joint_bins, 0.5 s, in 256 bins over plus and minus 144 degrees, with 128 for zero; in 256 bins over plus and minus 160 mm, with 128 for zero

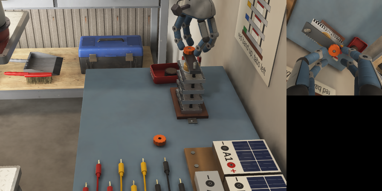R joints 13 42 89 0 48 -143, 842 -138 1002, 1 0 -100, -64 77 0, 35, tips 18 -25 147, 18 26 147, -18 25 147, -18 -25 147. Torso joints 500. Camera 630 -1082 1455, 7 84 -54, 100 -7 1

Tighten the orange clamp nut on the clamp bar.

128 128 129 128 128 110 71 128 128 128 128 128 128 128 128 128 128 128 128 128
